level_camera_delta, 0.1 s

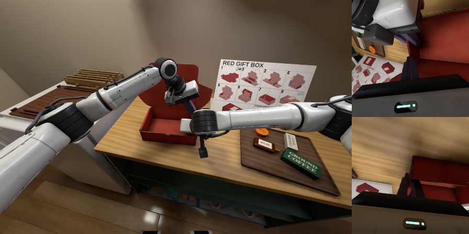R 91 431 364, 7 81 58, -99 0 12, 14. L 91 368 405, 48 87 10, -87 47 12, 0. Base. Head 0 43. Camera 459, 0 68 73, 100 0 0

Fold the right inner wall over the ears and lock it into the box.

R500497502498500500505 L495535500498499507500 B500500500
